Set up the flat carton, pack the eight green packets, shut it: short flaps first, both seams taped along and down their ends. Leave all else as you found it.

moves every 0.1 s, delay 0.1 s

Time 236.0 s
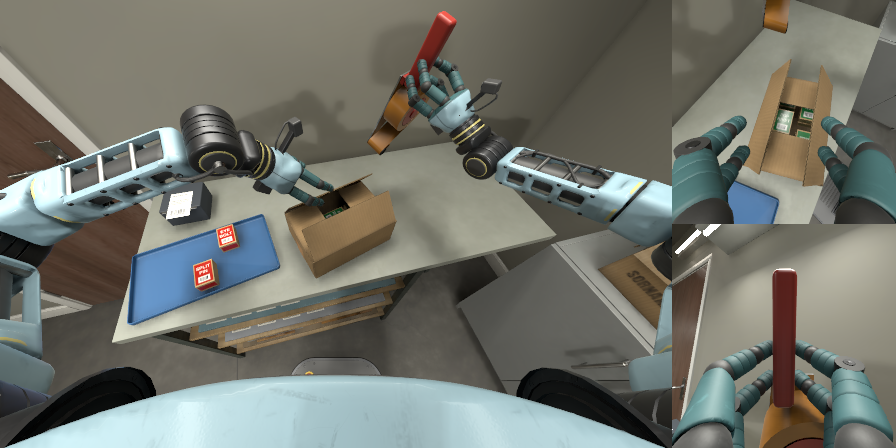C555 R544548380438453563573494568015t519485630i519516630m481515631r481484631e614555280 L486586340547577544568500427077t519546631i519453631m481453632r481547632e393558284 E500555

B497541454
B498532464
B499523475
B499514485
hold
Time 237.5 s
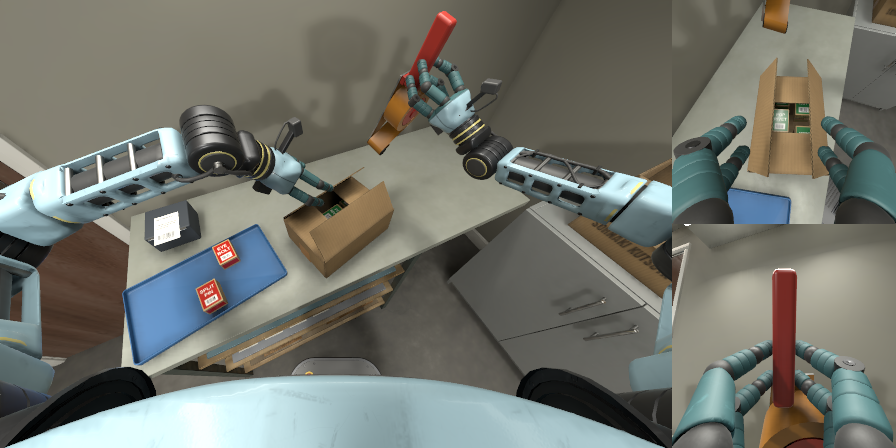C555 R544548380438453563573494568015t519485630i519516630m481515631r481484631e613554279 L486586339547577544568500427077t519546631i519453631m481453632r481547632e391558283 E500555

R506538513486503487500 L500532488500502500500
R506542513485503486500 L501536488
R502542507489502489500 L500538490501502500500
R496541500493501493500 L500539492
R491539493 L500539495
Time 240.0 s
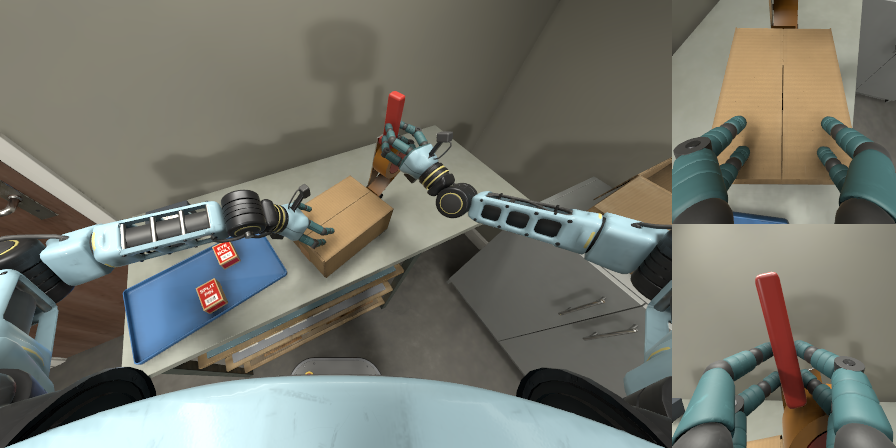C555 R534577375442479578578510561015t517484630i519516630m481522632r481491628e614562278 L487620336549576543566500425077t519546631i519453631m481453631r481546631e391571279 E500555

R499490496512495485500
R495490492513496485500i499457465m499450460r499537473
R489488488512497486500i499457465m499452461r499539471 Lr500504501
R483488484511498487500i499457465m499453462r499540470
R480489482511499487500
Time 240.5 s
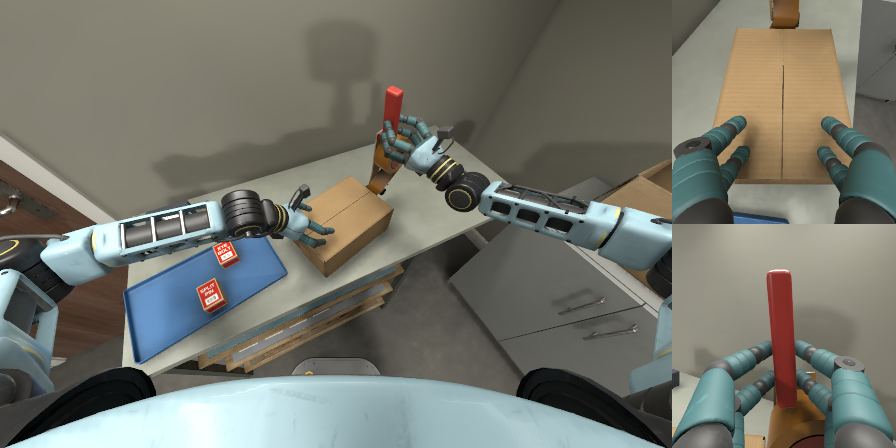C554 R532573371433480571574483565015t519484630i519515630m481517631r481486630e615560277 L487620336549576543566500425077t519546631i519453631m481454631r481546631e391571279 E500555

R479493481511499488500
R479498481510499489500 Lr500504500
R478500481509499490500e499499502 Lm500499501
R477501481508500491500e499500502
R477503482504501496500
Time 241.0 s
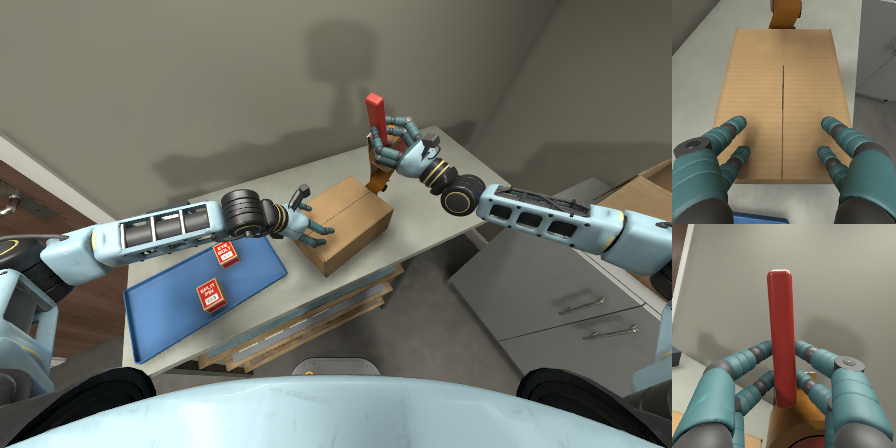C554 R524572364429481568569464562015t519484630i519515630m481517631r481486630e616560276 L487620336549576542566500425077t519546631i519453631m481454631r481546631e391571279 E500555

R477507482500502501500 Lm500498500r500505500
R477507481499502503500
R475505480499501503500 L499508499
R474503479 L498504500
R473502478500500500500 L497498502
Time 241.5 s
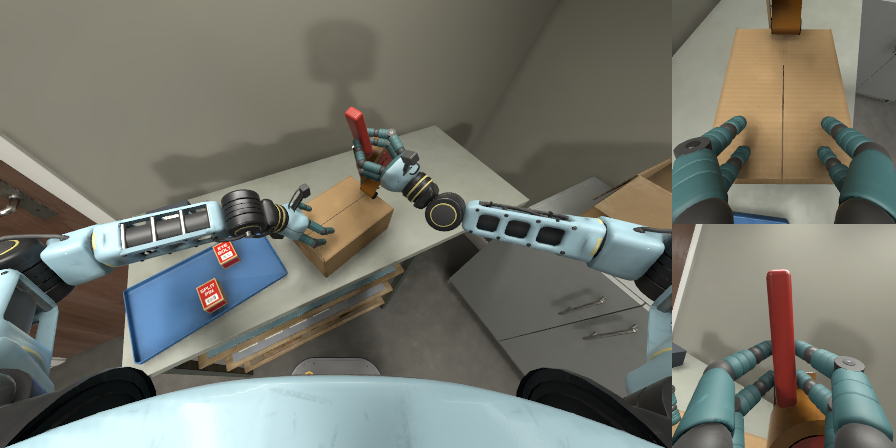C554 R515574357431480569571462560015t519484630i519515630m481517631r481486630e614563278 L487620336549576543566500425077t519546631i519453631m481454631r481546631e391571279 E500555

R473501477 L494486506
R473501477 L491475512500500500500m500497500r500504499
R475501477 L490474521499500498500m500499500r500499500
R476501477 L490482530497500497500r500497500
R478501478 L491492538496500496500m500501500
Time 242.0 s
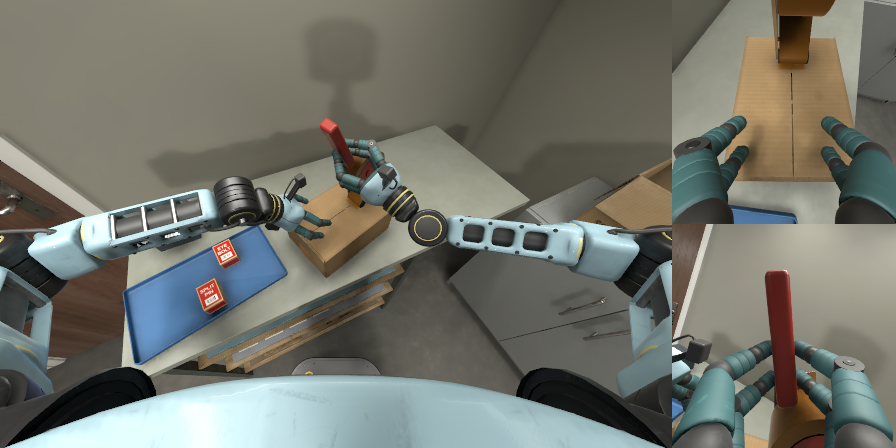C555 R504574347431480569571461559015t519484630i519515630m481517631r481486629e611566280 L484614339549577542566499425077t519546631i519453631m481452631r481551631e391568279 E500555

R479501480i499458466m499454462r499540471 L491499542495500496500
R479501481e487505511 L491502544495500495500
R478501481e486505512 L491504543495500495500
R478501480500500500500e484506512 L493510535496499496500
R477501479e483508512 L495517525498499497500
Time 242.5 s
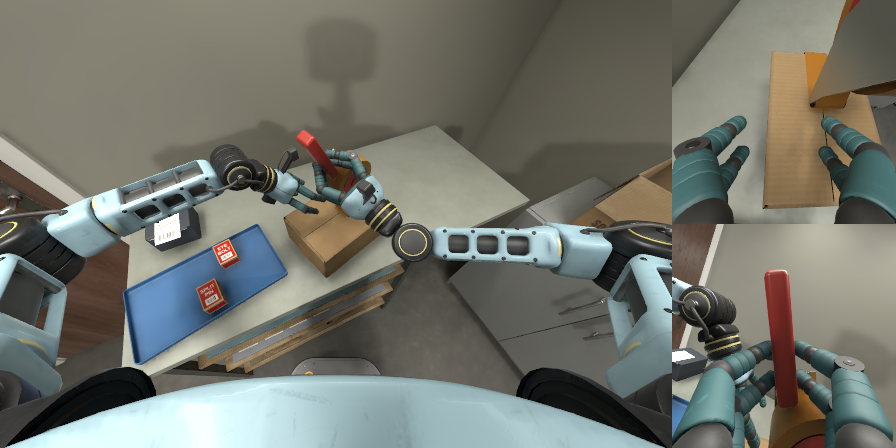C555 R494574338431480569570461559015t519484630i519515630m481517631r481486629e604569286 L480614358554576535565488425077t519546631i519453631m481453631r481548631e397568285 E500555

R477501477 L497525514
R477501478 L498529505
R484500484 L499522501500500500500
R491500491 L500513499
Lr500498500
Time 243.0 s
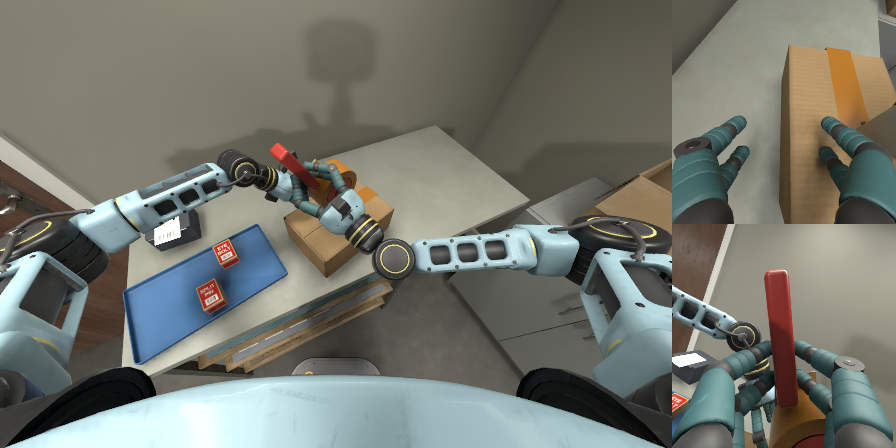C555 R485574331431480569570460559015t519484630i519515630m481517631r481486629e599572289 L479622364556575534565486426077t519546631i519453631m481453631r481549631e399572286 E500555

hold
Ri499457466m499453462r499539472
Lr500497501
R496501496
R487501488 Lr500496501
